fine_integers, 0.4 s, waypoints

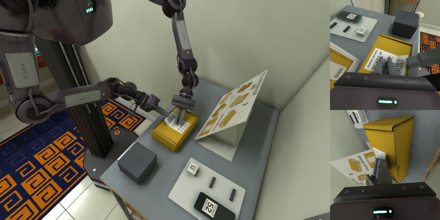R 429 -44 102, 84 10 -54, -54 33 -78, 0. L 494 -52 80, -5 -77 -63, -100 7 -1, 12. Base. Camera 541 -556 682, -16 67 -72, 96 28 5
42878,-4382,10176,-13259,17629,-6073,0,49353,-5207,7996,16293,-17452,7774,1190,0,0,0

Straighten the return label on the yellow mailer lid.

42891,-4376,10160,-13262,17633,-6082,1445,49123,-5026,7316,16383,-17476,7630,1189,1,1,2
